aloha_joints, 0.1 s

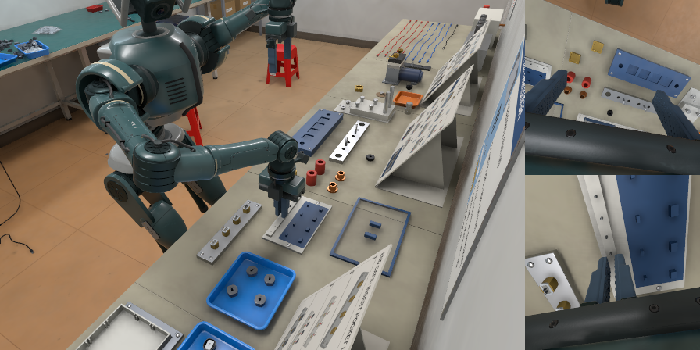R joints 87 36 -101 96 -93 77 -23, 471 -151 38, -1 1 -100, 99 -13 -1, 8. L joints 119 47 -84 115 121 -105 73, 345 172 321, 0 0 -100, 0 100 0, 110. Torso joints 355. Base. Camera 740 -846 725, -33 73 -60, 92 40 -3
[2.081, 0.822, -1.471, 2.014, 2.103, -1.831, 1.283, 1.00, 1.522, 0.633, -1.769, 1.676, -1.625, 1.347, -0.393, 0.07, 0.355, 0.000, 0.000, 0.000]

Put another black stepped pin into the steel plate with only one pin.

[2.081, 0.822, -1.471, 2.013, 2.104, -1.831, 1.283, 1.00, 1.516, 0.632, -1.771, 1.673, -1.629, 1.342, -0.393, 0.08, 0.355, 0.000, 0.000, 0.000]
